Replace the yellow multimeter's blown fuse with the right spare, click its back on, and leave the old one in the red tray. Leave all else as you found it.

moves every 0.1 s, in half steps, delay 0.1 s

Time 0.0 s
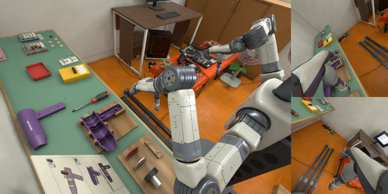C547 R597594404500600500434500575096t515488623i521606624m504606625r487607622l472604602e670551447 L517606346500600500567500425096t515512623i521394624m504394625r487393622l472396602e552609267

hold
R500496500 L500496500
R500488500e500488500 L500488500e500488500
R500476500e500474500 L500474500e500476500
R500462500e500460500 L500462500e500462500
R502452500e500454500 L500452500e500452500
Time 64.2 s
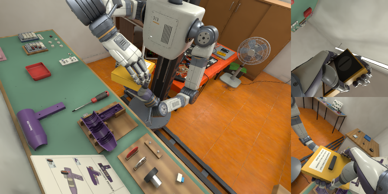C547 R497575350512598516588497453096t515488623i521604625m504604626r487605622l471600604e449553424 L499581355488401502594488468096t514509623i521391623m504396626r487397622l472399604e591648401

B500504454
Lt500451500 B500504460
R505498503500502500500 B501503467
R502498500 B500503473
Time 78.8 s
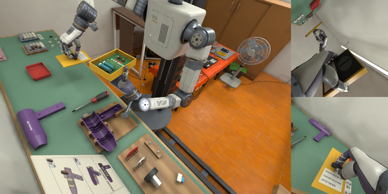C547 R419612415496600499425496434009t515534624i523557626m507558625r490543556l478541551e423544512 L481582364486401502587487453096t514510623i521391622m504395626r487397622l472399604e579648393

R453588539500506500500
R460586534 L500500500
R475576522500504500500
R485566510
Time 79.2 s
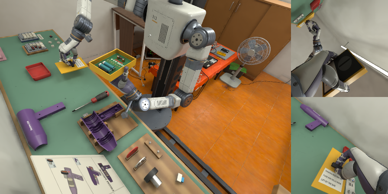C547 R410630423496600499422496437009t515534624i523557626m507558625r490543556l478541551e422553517 L481582364486401501587487453096t514510623i521391622m504395626r487397622l472399604e579648394

R496552503
R500538500e496514488
R502524500
hold
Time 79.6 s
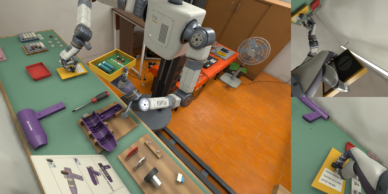C547 R408641424496600499422497438009t515534624i523557626m507558625r490543556l478541551e421558516 L481582364486401501587487453096t514510623i521391622m504395626r487397622l472399604e579648394

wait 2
Rt502517494i499490496m499493497
Rt501506498i500497499m500498499
Rt500499500i500501500m500501500
Rt500497500i499503500m500503500
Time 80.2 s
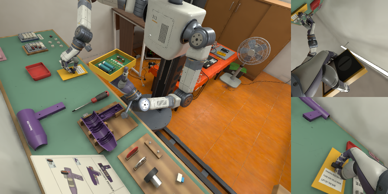C547 R408642424496600499422496438010t515533624i524558626m507559625r490543556l478541551e421559515 L481582364486401501587487453096t514510623i521391622m504395626r487397622l472399604e579648394

Rt500495500i500505500m500505500
Rt500495500i500507500m500505500r500498504l500499502
Rt500498500i500505500r500499504l500498505
Rr500498507l500499504 Lt502450500i499538505
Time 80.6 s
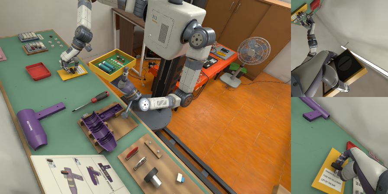C547 R408642424496600499422496438021t515528624i524564626m507564625r490541558l478541552e421559515 L481582364486401501587487453096t514510623i521391622m504395626r487397622l472399604e579648394

R500498500
R500488500i500499500r500500504l501500502
R500472500r500500502
R500448502r500500502l500500502
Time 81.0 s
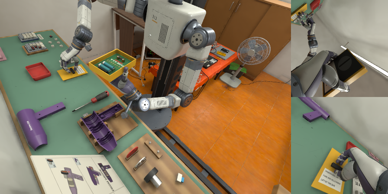C547 R408641424496600499422496438022t515529624i523565626m507565625r490541564l478540556e421558515 L481582364486401501587487453096t515510623i521391622m504395626r487397622l472399604e579648394

R500434502r500500502l500500502
R502450500
R500476500r500500501e503484504
hold
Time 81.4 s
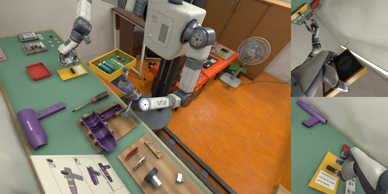C547 R408631424496600499422496438021t515529624i523564626m507565625r490541566l478540559e422555518 L481582364486401501587487453096t515510623i521391622m504395626r487397622l472399604e579648394

Rl500499501
hold
Rt500498501i501504500m500501500
Rt500484502i501521500m500512501r500499505l501500501
Rt499462498i500544494m499534498r498509529l501500515
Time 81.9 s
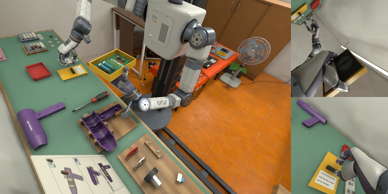C547 R408631424496600499422496438021t515528624i523564626m507565625r490540566l478539560e422554518 L481582364486401501587487453096t515510623i521391622m504395626r487397622l472399604e579648394

Rt499447488i499550488m498553490r496544547l497521541
Rt499452481i496541484m498547485r496580535l490561539
Rt499471484i497525485m498533484r498576512l490585506
Rt501488491i498512491r502549491l493564485
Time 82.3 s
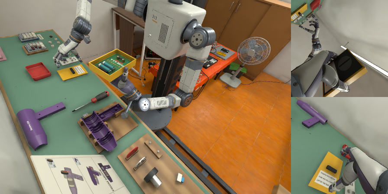C547 R408631424496600499422496438096t514476617i523618616m505615618r486580615l475559601e422554518 L481582364486401501587487453096t515510623i521391622m504395626r487397622l472399604e579648394

Rt501496496r502520490l499527484
Rl501507493
R505488495500496500500t501507506i500489509m500489509r500497504l503498503 Lt500450500m500517501r501511502
R512468488500488500500t500510508i500498502m500499500r500495505l502498502
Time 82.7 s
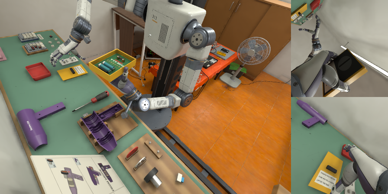C547 R408631424496600499422496438096t515464607i521629607m504630608r488630605l469622587e422554518 L481582364486401501587487453096t515510623i521391622m504395626r487397622l472399604e579648394

R521440479500476498500t500515509i500492504m500496501r500494505l501497504
R528416474499468496500t500502501i500495504m500495504r500494504l501497503
R534400469499462496500t500498499i500497503m500497504r500495504l501496504e513452506
R537392464499460496500t500496498i500499502m500497503
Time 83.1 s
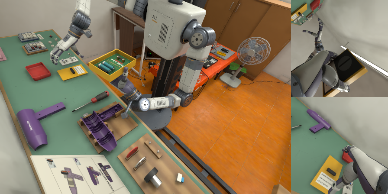C547 R411621421497600499430497428096t515476616i521621613m504624612r488623611l471619590e423550519 L481582364486401501587487453096t515510623i521391622m504395626r487397622l472399604e579648394

R537392462499458496500t500499500i500498501m500497502
R539392462499458494500t500502501
R537394464501458494500t500511505i500493503m500496501
R539392464501458496500t501529510i500485506m500492502e507464479
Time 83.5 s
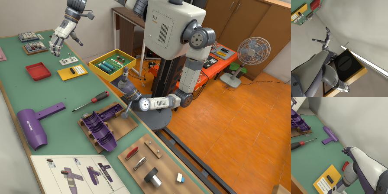C547 R419601414500600498452499412096t515473615i521619616m504620617r488620614l472615594e425541519 L481582364486401501587487453096t515510623i521391622m504395626r487397622l472399604e579648394

R541398462499458496500t500503502i500501500m500500501e506466471
R545404459499458496500t500510503i500498501m500498502
R546418457499458494500t500484494i500509497m500504500
R550430452499458494500t500488495
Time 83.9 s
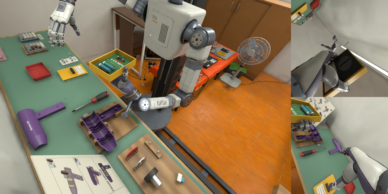C547 R427581406503600499478500402096t515487621i521614618m504617618r488620614l472615594e426535513 L481582364486401501587487453096t515510623i521391622m504395626r487397622l472399604e579648394

R551442450499458494500m500503499
R557452447501458496500e502488431
R560464443501458496500e503490425
R564474440499458496500e505496421
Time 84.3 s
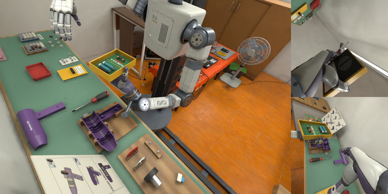C547 R437569397507600501506500400096t515475616i521618617m504619618r488620614l472615594e426533502 L481582364486401501587487453096t515510623i521391622m504395626r487397622l472399604e579648394

R566482438499458494500e506504414
R565490436499458494500e509508412 Lt499450500
R567498434499460496500e514510405
R571502431499460496500e520514402
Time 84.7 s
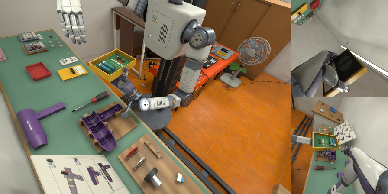C547 R449565386510599503534500406096t515475616i521618617m504619618r488620614l472615594e427533486 L481582364486401501587487453096t515510623i521391622m504395626r487397622l472399604e579648394

R573504433499458496500e528514399
R573504433499458494500
R571504433499460496500
R569504433499460496500
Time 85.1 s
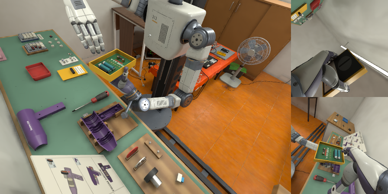C547 R463565373511599506558498419096t515475616i521618617m504619618r488620614l472615594e433535467 L481582364486401501587487453096t514510623i521391622m504395626r487397622l472399604e579648394

R562504440499464496500
R550504454501472496500
R532502471500482498500e536502454
hold
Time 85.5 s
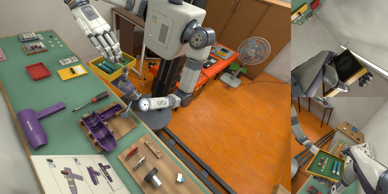C547 R475566361512599509576497435096t515475616i521618617m504619618r488620614l472615594e442540449 L481582364486401501587487453096t514510623i521391622m504395626r487397622l472399604e579648394

hold
hold
hold
R500518500502500500500
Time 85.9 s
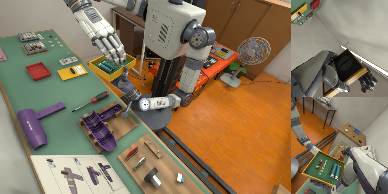C547 R477566360512599509578496438096t515475616i521618617m504619618r488620614l472615594e445539446 L481582364486401501587487453096t514510623i521391622m504395626r487397622l472399604e579648394

R502534500
R500546502
R500542500
R500538502
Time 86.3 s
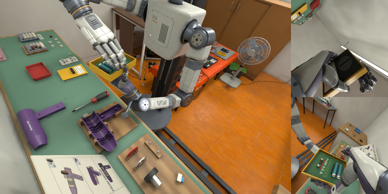C547 R477571360512599510578497438096t515475616i521618617m504619618r488620614l472615594e443542446 L481582364486401501587487453096t514510623i521391622m504395626r487397622l472399604e579648394

R500532500
R500520502
hold
hold
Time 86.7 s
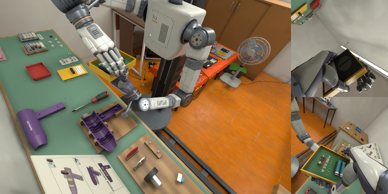C547 R477578360512599510578497438096t515475616i521618617m504619618r488620614l472615594e442546447 L481582364486401501587487453096t514510623i521391622m504395626r487397622l472399604e579648394

Rt500502501i500493504m500494504r500494504l500494505
Rt500512507i500487508m500488508r500487508l500489508
Ri500487507m500488507r500487507l500489508
Rt500510505i500487505m500487504r500487504l500488507
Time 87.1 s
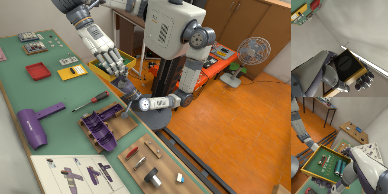C547 R477578360512599510578497438096t515478618i521613620m504614622r488614618l472610599e441546447 L481582364486401501587487453096t514510623i521391622m504395626r487397622l472399604e579648394

Rt500513503i500488502m500487501r500488501
Rt500512503i500497501m500498500r500498501l500499501
R498500500t500535505i500489503m500495501r500495501
Rt501555501i499477504m500489501r500492502
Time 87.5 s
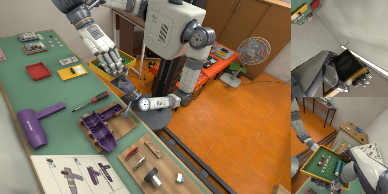C547 R478578360512599510578497438096t515486622i521603624m504603625r488604621l472599605e442546447 L481582364486401501587487453096t514510623i521391622m504395626r487397622l472399604e579648394

Rt502558498i499471504m500484501
Rt502559497i499468504m500479500r500489502l500499500
Rt502559497i499466504l500497501
R502500500500502500500i499466505
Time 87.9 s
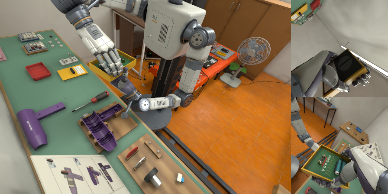C547 R477578360512599510579497438096t515491624i521605624m504606625r487607621l472601604e442546447 L481582364486401501587487453096t515510623i521391622m504395626r487397622l472399604e579648394

Rl500499501 L500496502500498500500
hold
hold
L498498500t499475503i500519505m501509501r500505501l500499500
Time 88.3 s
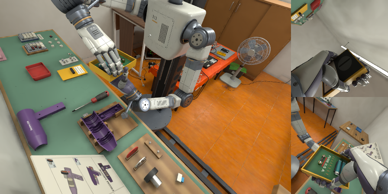C547 R477578360512599511578497438096t515490623i521605624m504605625r487606621l472599605e442546447 L481582364486401501587487453096t515510623i521391622m504395626r487397622l472399604e579648394

Lt499500500i500501500m500500501r500500501
Lt500502500i500498499m500498499r500498500l500499499
Lt499504499i500497497m500496497r500496499l500497498
Lt499507497i500491493m500490493r501494496l500491494
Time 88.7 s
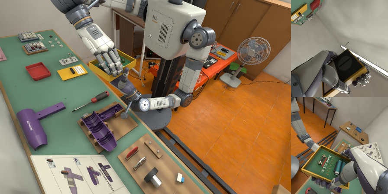C547 R477578360512599510578497438096t515490623i521605624m503605625r487606621l472599605e442546447 L481583364486401501587487453096t515515622i521388621m504393626r487395622l472399604e579648394

Rt501560498m501480501r501489502 Lt503512492i500486489m500486491r501490494l500486490
Lt500511491i500491494m500492495r500490494l500489492
Lt502507493i500500501r500492496
Lt498505495i500506505
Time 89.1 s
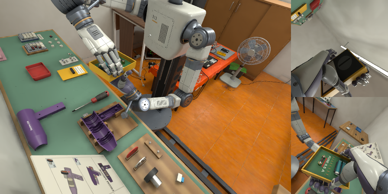C547 R477578360512599510578497438096t515489623i521605625m503605625r487606621l472599605e442546447 L481582364486401501588487454096t517529613i521377612m504381617r488384616l472385594e579648394

Lt494503496
Lt495502498
Lt499496504
Lt502494506
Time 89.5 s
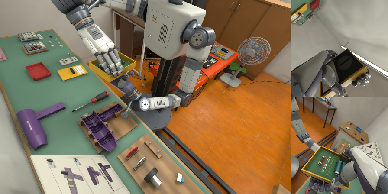C547 R477578360512599510578497438096t515489623i521605625m503605625r487606621l472599605e441546447 L481582364486401501588487454096t512532609i521383617m504382618r488381615l472384594e579648394

Rt500559498i499468504 Lt502494505
Lt502496503
hold
hold
Lt500499500
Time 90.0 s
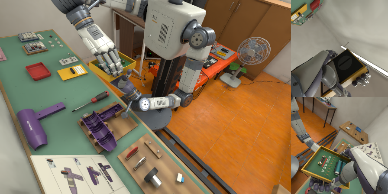C547 R477578360512599510578497438096t515489623i520605625m503605625r487606621l472599605e441546447 L481582364486401501588487454096t515525616i521383617m504382618r488381615l472384594e579648394

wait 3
Rt499559498r501488503
R500490500
R500476500
R500464500e511474494
R500460500t499559498r502489502
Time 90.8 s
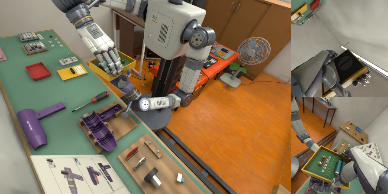C547 R477576360512599510578497438096t515489623i520604625m503605626r487606621l472599605e442545447 L481582364485401501588487454096t515524616i521383617m504382618r488381615l472384594e579648394

R500458500
R500458500
R502466502
R502480502
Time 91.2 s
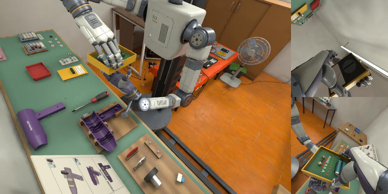C547 R477569360512599510578497438096t514489623i521604625m504605626r488606621l472599605e444541446 L481582364486401501588487454096t515524616i521383617m504382618r488381615l472384594e579648394

hold
hold
R498500500
hold
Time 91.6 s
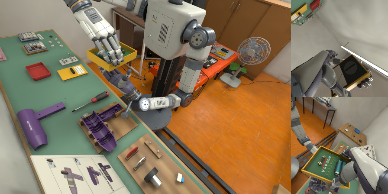C547 R477566360512599510578497438096t514489623i521604625m504605626r488606621l472599605e445540446 L481582364486401501588487454096t515524616i521383617m504382618r488381615l472384594e579648394

hold
R480498513
R457498526502500500500 L504500501498500500500
R428498545502500498500e466504541 L513494508491498505500
R409498558e459506550 L527486518483496511500
